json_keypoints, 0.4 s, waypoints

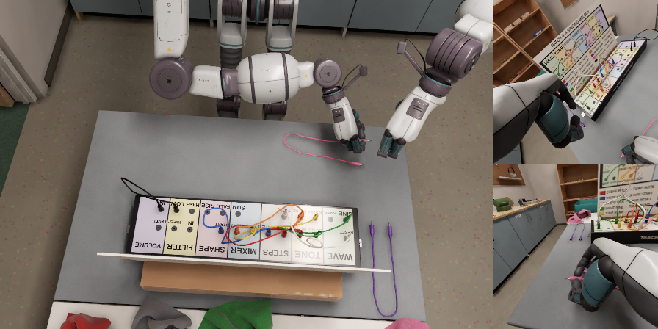R 420 344 46, 8 61 -79, 99 -11 2, 0, tips 25 42 133, 27 68 135, 9 55 81. L 557 330 294, 1 0 -100, -90 44 -1, 7, tips 24 -39 133, 26 -78 135, 9 -54 93. Base. Camera 1063 -10 1194, -43 0 -90, -5 100 3
{"right": {"points": [409.7, 270.6, 140.5, 409.7, 344.8, 45.6, 429.5, 342.5, 46.0], "thumb": [24.6, 41.7, 133.4], "index": [27.4, 68.1, 135.3], "middle": [8.9, 55.0, 81.5]}, "left": {"points": [556.2, 330.4, 413.6, 545.0, 336.0, 293.5, 569.2, 324.0, 293.7], "thumb": [24.4, -38.6, 132.9], "index": [26.4, -77.5, 135.3], "middle": [8.9, -54.5, 93.0]}, "base": [0.0, 0.0, 0.000]}

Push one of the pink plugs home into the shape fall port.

{"right": {"points": [411.1, 270.0, 145.3, 410.7, 344.1, 50.3, 430.6, 342.0, 50.7], "thumb": [24.7, 45.0, 132.1], "index": [27.5, 65.7, 133.9], "middle": [8.9, 54.8, 82.1]}, "left": {"points": [556.2, 330.4, 413.7, 544.9, 336.0, 293.6, 569.3, 324.0, 293.9], "thumb": [24.5, -38.8, 133.5], "index": [26.6, -78.2, 135.2], "middle": [8.9, -54.6, 92.2]}, "base": [0.0, 0.1, 0.000]}
